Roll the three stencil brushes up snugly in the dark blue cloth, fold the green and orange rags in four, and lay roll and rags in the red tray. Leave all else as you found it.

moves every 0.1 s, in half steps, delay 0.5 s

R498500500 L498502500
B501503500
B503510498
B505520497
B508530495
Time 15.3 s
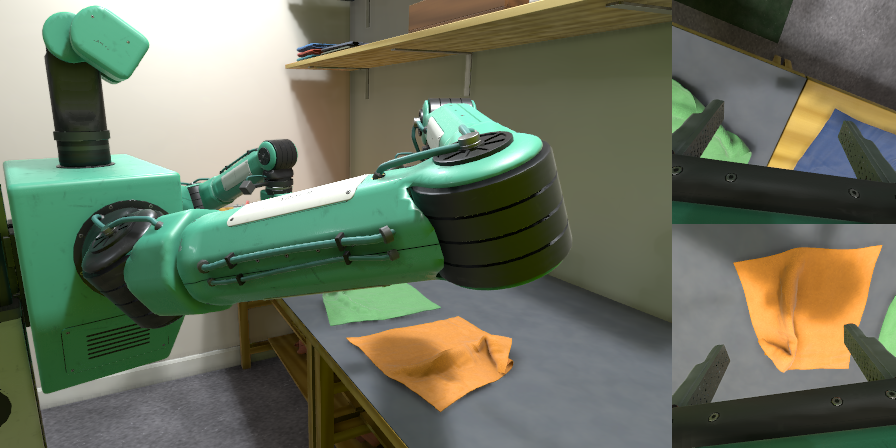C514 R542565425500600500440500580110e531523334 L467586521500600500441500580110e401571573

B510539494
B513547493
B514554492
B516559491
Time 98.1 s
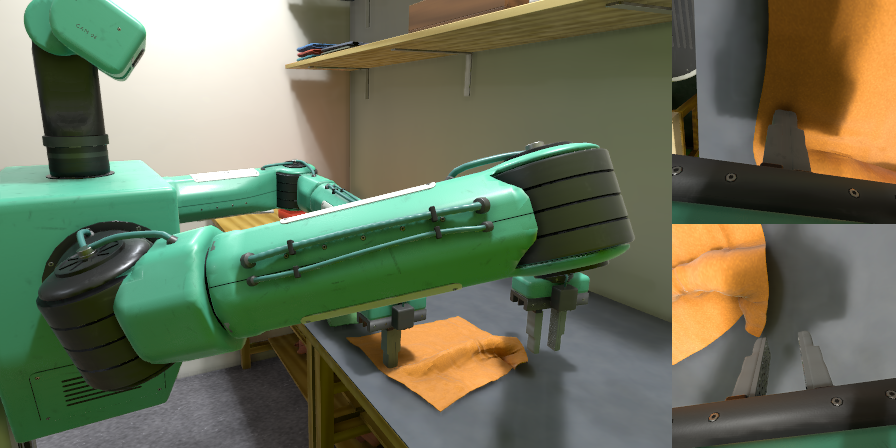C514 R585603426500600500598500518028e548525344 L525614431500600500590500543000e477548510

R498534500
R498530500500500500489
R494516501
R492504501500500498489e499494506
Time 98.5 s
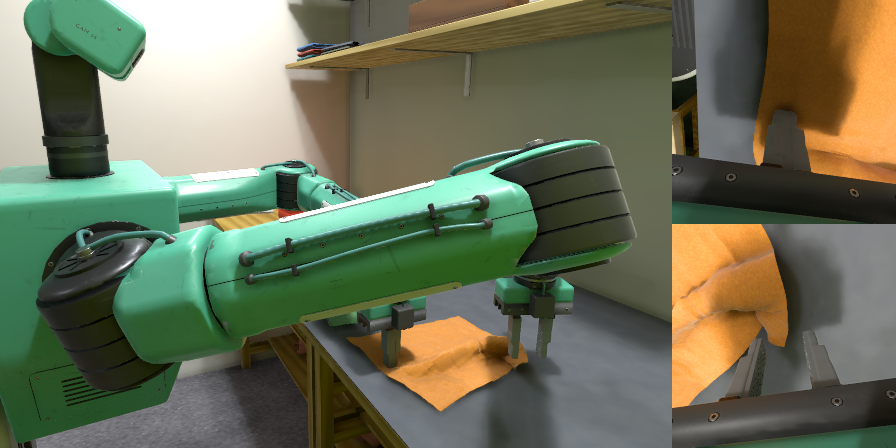C514 R581607426500600500600500501036e548526344 L525614431500600500590500543000e477548510

R490500500
R486500500500500500493
R484502499500500500493
R484502499500500500495
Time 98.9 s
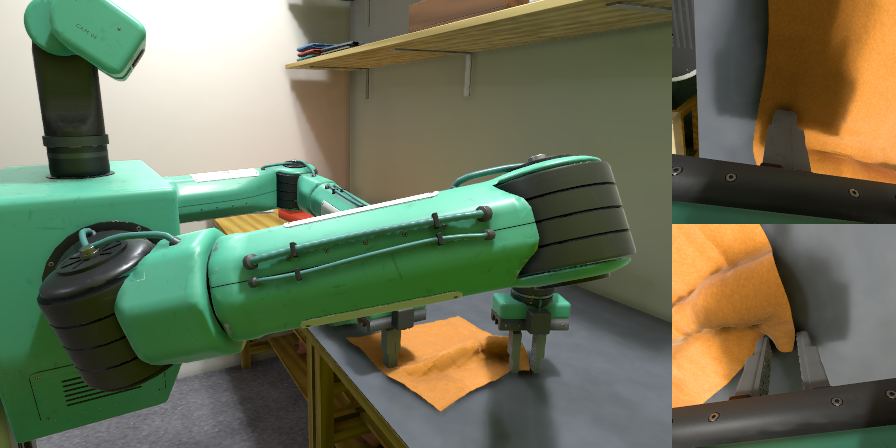C514 R580613426500600500600500501025e548528344 L525614431500600500590500543000e477548510

R488502500
hold
hold
hold
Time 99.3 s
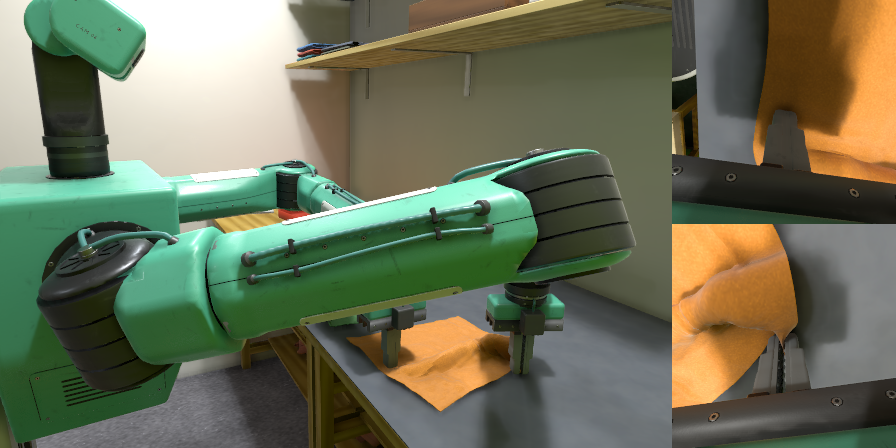C514 R578613426500600500600500501004e548527344 L525614431500600500590500543000e477548510

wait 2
R509492497500488500500
R519484493500476500500
R526486488500470500500
R529494487500468500500
R530500489500468500500
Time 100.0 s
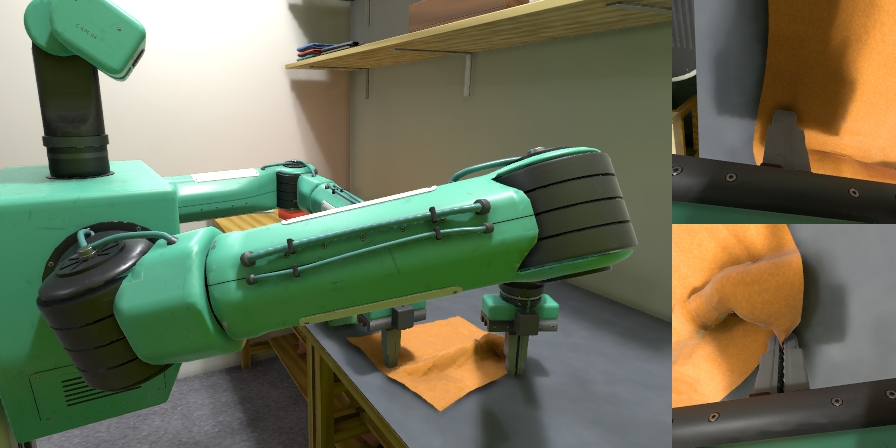C514 R576613426500600500600500501002e548527344 L525614431500600500590500543000e477548510

R530502489500470500500
R528500489500472500500
R522500490500476500500
R513502494
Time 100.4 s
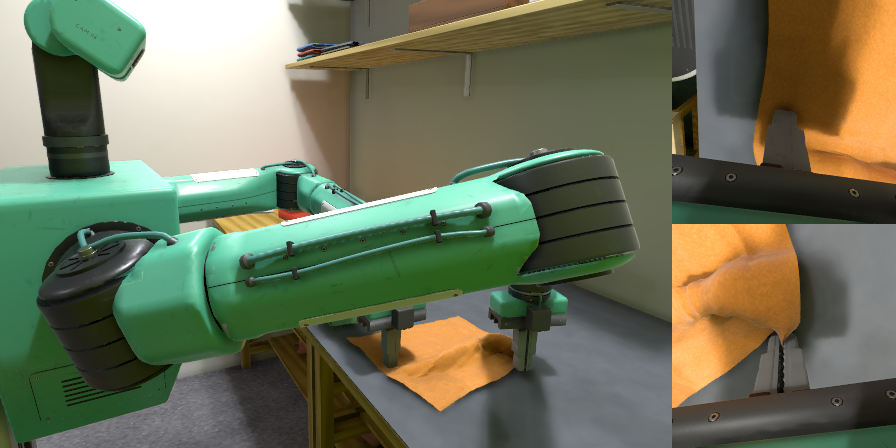C514 R580611425500600500599500515002e548527342 L525614431500600500590500543000e477548510

R504502499500496498500
hold
hold
L501490496
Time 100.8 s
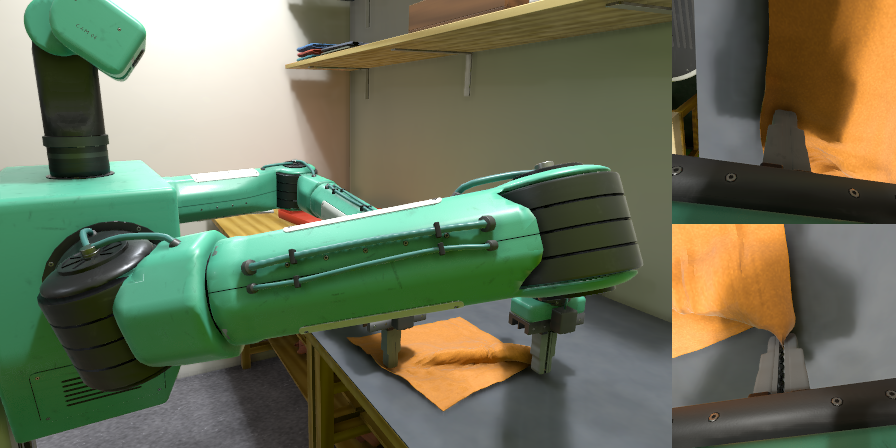C514 R587610422500600500592500540003e549530341 L525614431500600500590500543000e477548510

L504472489
L517464472500496500500e515478470
L530470454500490500500e525478449
L543486436500484500500
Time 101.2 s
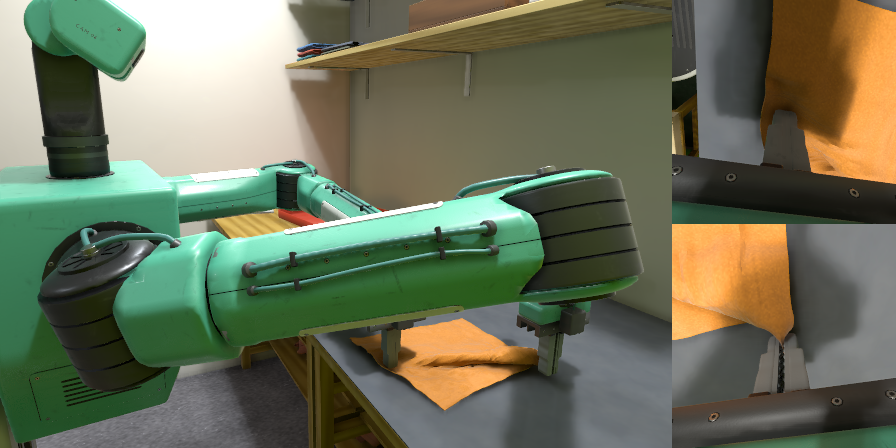C514 R588610422500600500590500543003e549530341 L525614431500600500590500543000e477548510

L551500426500480500500
L551504426500480498500
L546508431500482498500
L533516451500488498500
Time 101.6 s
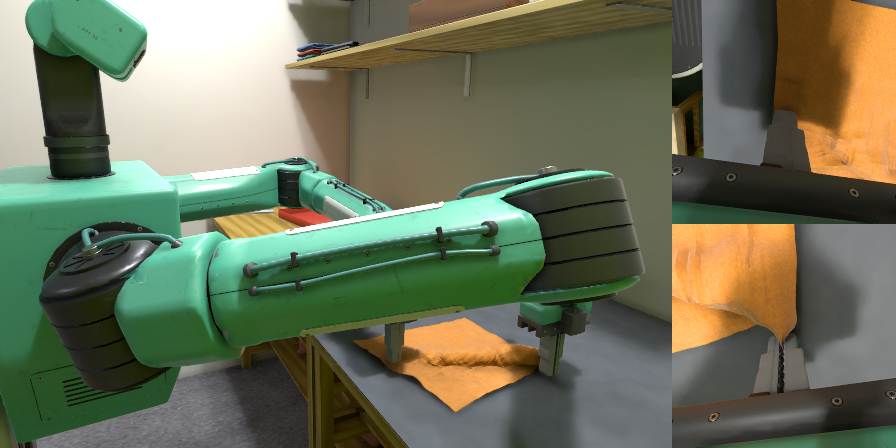C514 R589610422500600500590500543002e549530341 L527609428500600500590500544000e478545507

L521526471498494498500e511512461
L511530486
L501528492
L491518490500508500500
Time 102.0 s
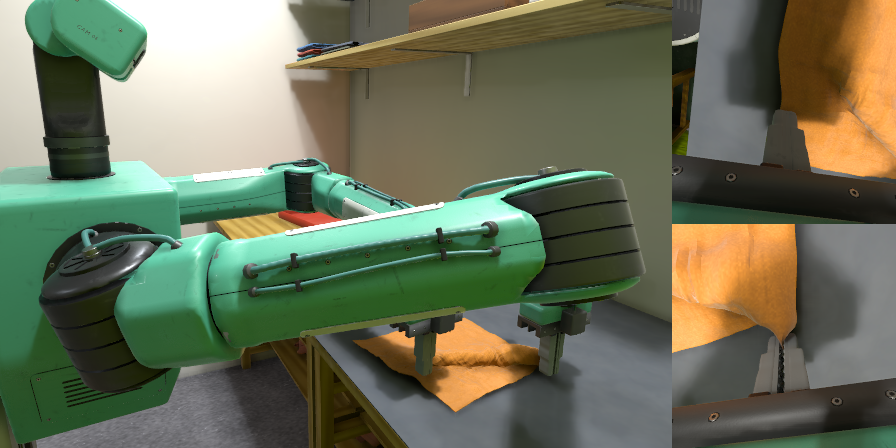C514 R589610422500600501590500543002e549530341 L539608411499600500582500557000e487546485

L484506485500516500500
L477504480500520500500
L475504479500522500500
L479498482500520500500
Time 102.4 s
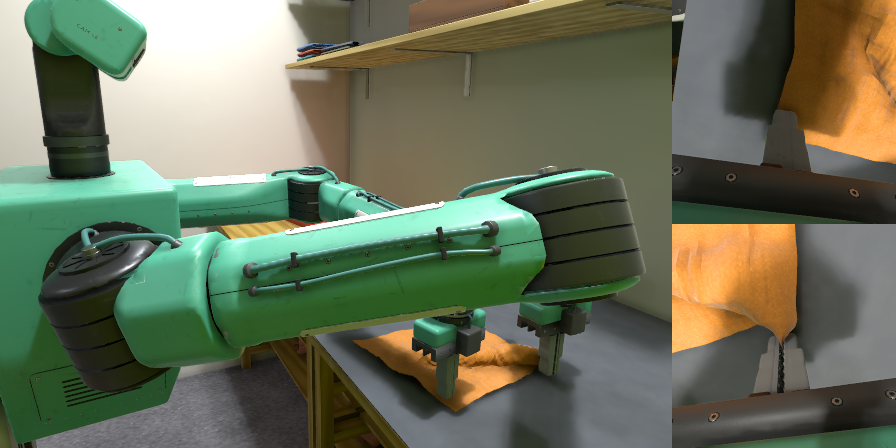C514 R589610422500600501590500543002e549530341 L544613405500600500580500561000e489549480

L482488487500516500500
L490464496
L500446512500502500510e496468510
L517454545500500500509e494472525
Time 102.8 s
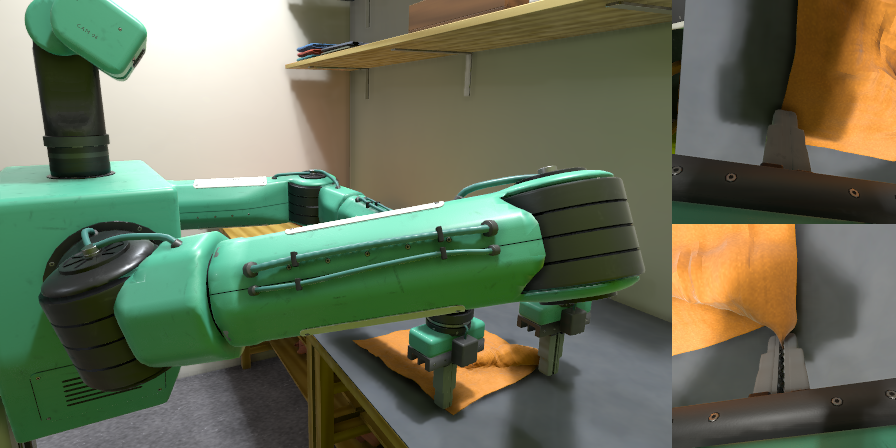C514 R589611422500600501590500543002e549530341 L541614402500600500586500551000e489549478

L530472574498500500506e488484547
L539488592
L540494598500500500508
L540496598
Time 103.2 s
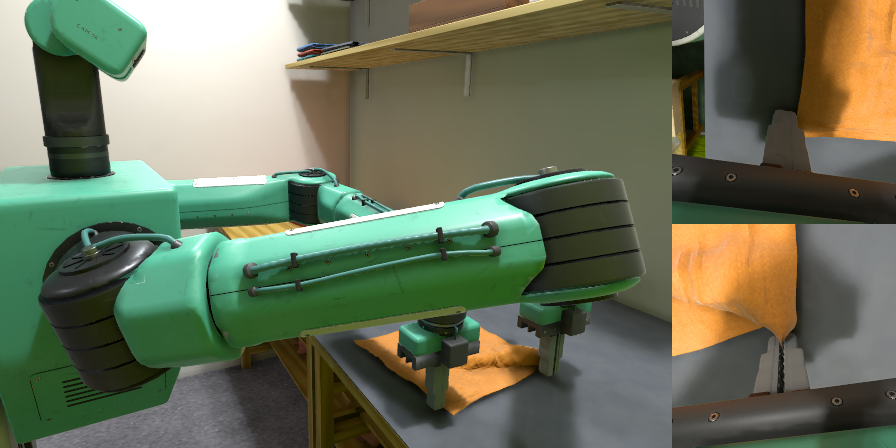C514 R589611422500600501590500543002e549530341 L539609400500600500590500543001e489545479

L540496596500500500508
L540496596e486498536
L540496598500500500506e489496529
L540498598e490500525
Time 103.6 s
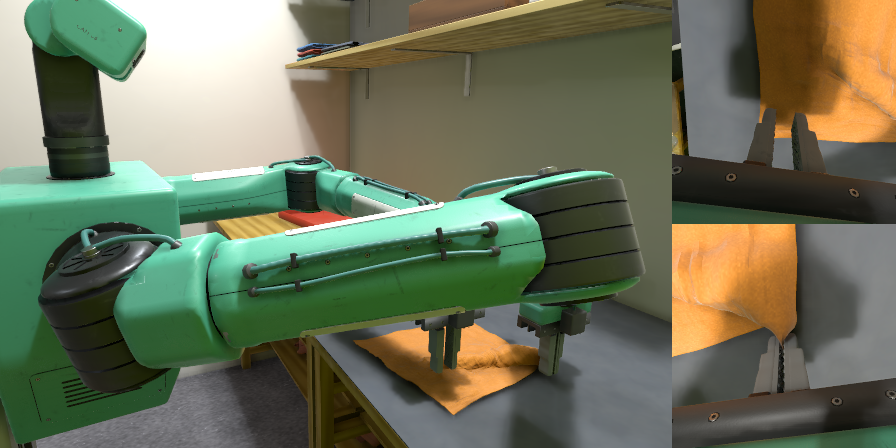C514 R589610422500600501590500543002e549530341 L546603416500600500590500543024e486544490

L540502596e493504517
Re500494510 L541506594
L539510590
L530510574
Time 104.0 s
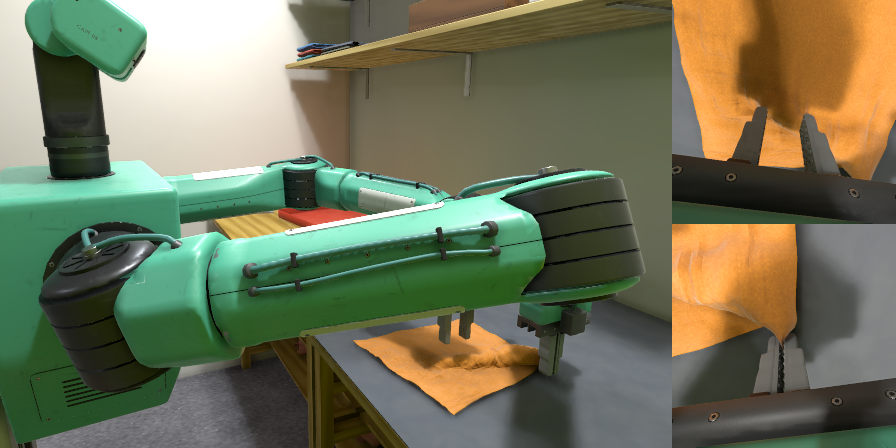C514 R589610422500600501590500543002e549530341 L555602437500600500590501543039e482543498

L519510554
L509504528
hold
hold
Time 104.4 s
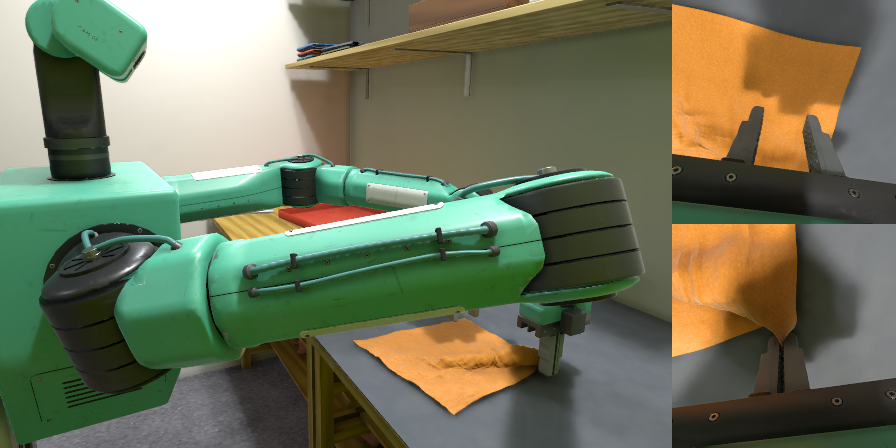C514 R589610422500600501590499543002e548529342 L564603458499600500590501543039e481545501

L498500500500500498500
hold
L500510502
L501526504
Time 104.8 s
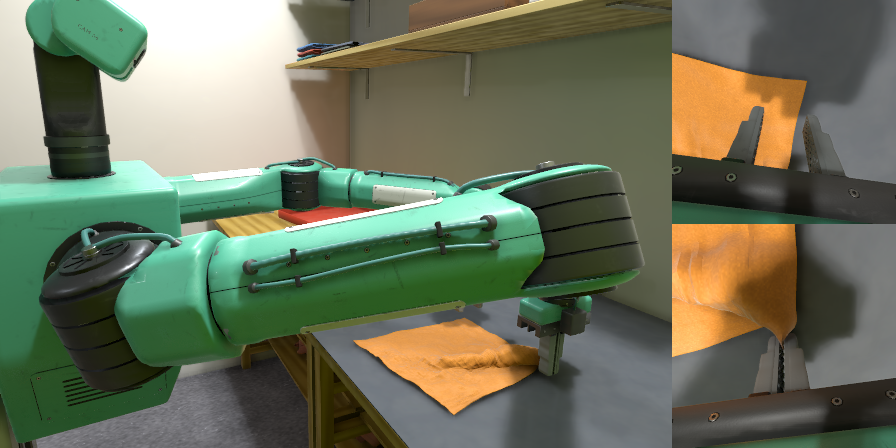C514 R589611422500600501590500543002e548529341 L568605468499600500590501543039e481546502

L501538504500500502500
L501540506
L499534504
L498528502
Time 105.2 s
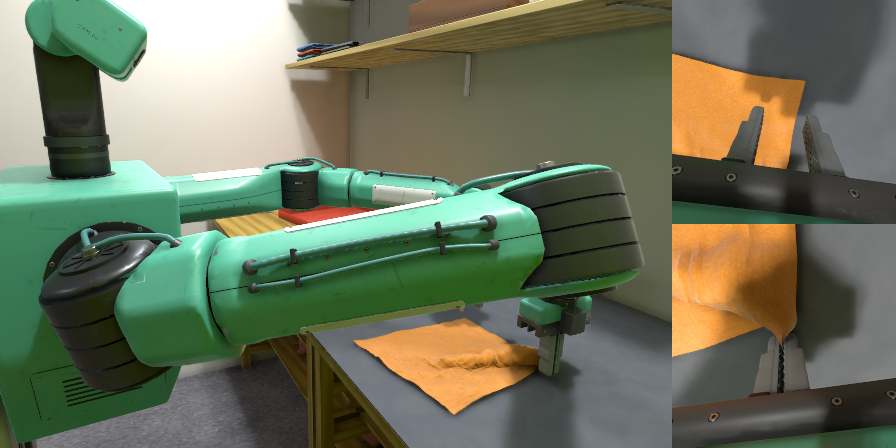C514 R589610422500600501590500543002e548529342 L568605468500600500590500543039e481546502

L496520499500500500492
L494508499
L492506499500500500491
L490506498
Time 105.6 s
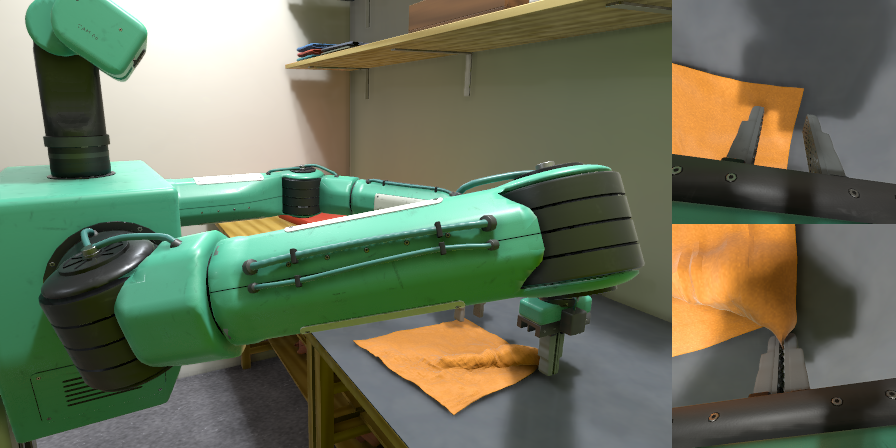C514 R589611422500600501590500543002e548529342 L569612469499600500590501543039e482551501

L490506498500500500490
L489506496
L489506496500500498494
L483506495500500500494
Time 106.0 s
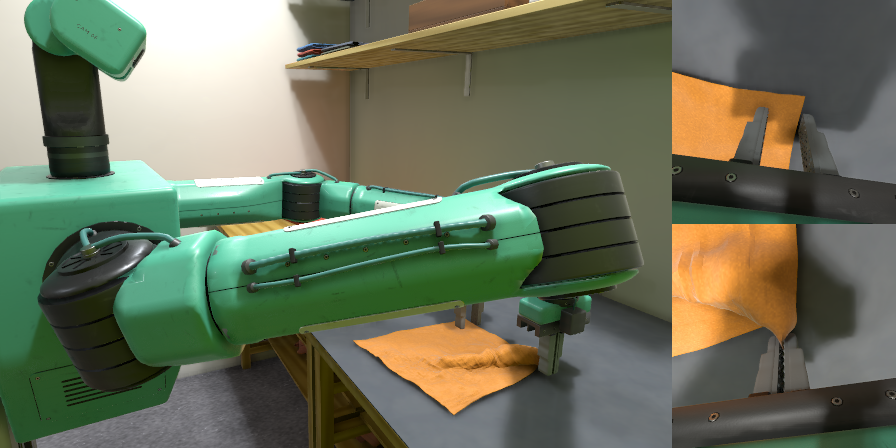C514 R588610422500600501590499543002e548529342 L569615469499600500590501543030e482552501

L485508495
hold
hold
hold
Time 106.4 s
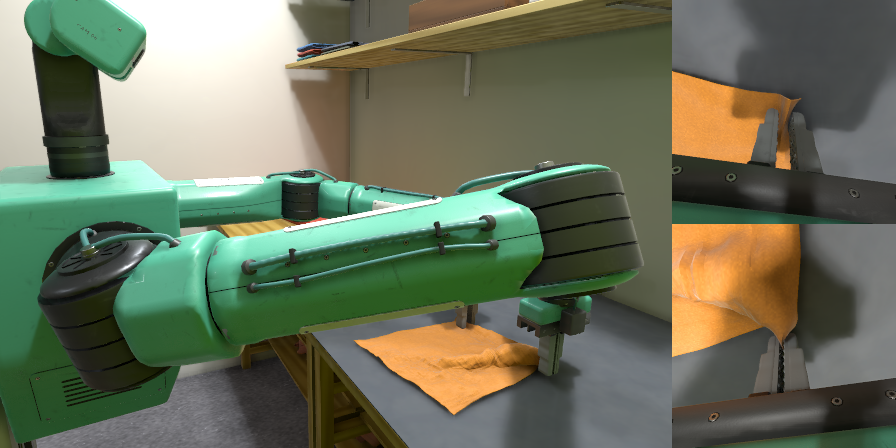C514 R589611422500600501590500543002e548529342 L567615468498600499590502543005e481552503

R499490504 L493488503e500488502
R502482513500498500500e499496508 L491470507498498500500e497478506
R505482529500492500500 L488464520500492498500
R508490546498484500500 L486476532500486498500
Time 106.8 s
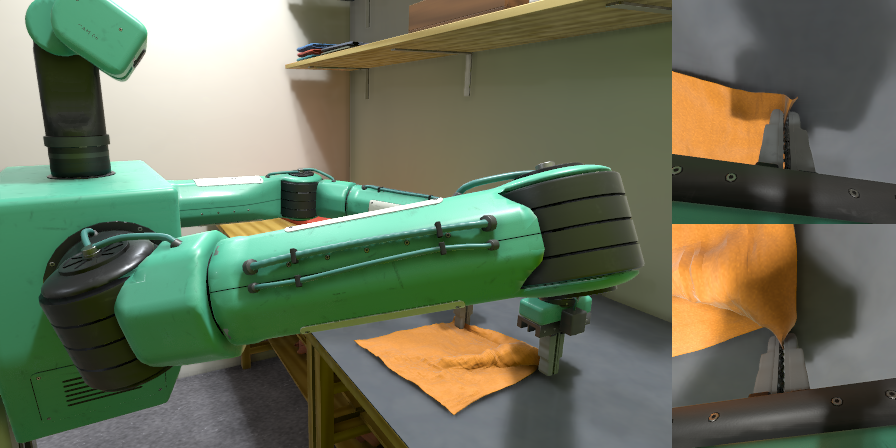C514 R589611422500600501590500543002e549529342 L566615467499600500590501543003e480552504

R511496553498480500500 L487488540500482498500
R510496550500482500500 L486496536500482500500
R503486529500488500500 L486486520500488500500
R491474505500496498500 L484474499500494498500
